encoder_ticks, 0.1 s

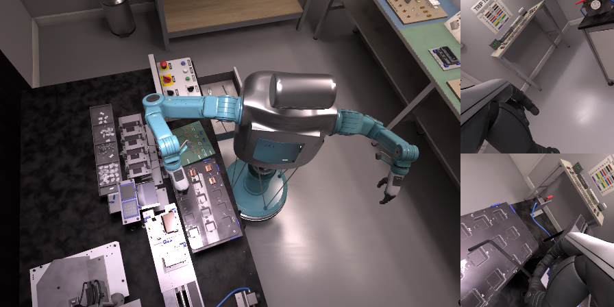R joints -21 74 48 132 86 -84 -4, 352 -395 468, -5 -19 -98, 84 53 -14, 0, tips 18 39 107, 19 52 108, 7 45 63. L joints -28 36 67 139 71 -93 -2, 265 465 412, 0 0 -100, -100 -1 0, 39, tips 15 -10 124, 15 -84 125, 6 -44 74. Torso joints 309. Base. Camera 763 -221 1634, -45 1 -89, -9 99 6
1804,2888,2599,3548,3024,1087,1999,0,18,39,107,19,52,108,7,45,63,1725,2459,2811,3629,2859,995,2023,39,15,-10,124,15,-84,125,6,-44,74,309,0,0,2048

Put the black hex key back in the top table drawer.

1780,3016,2459,3550,2961,1247,2184,0,17,46,103,22,40,98,7,45,63,1725,2458,2811,3628,2859,996,2022,39,14,-9,124,15,-83,125,6,-44,74,309,0,0,2048
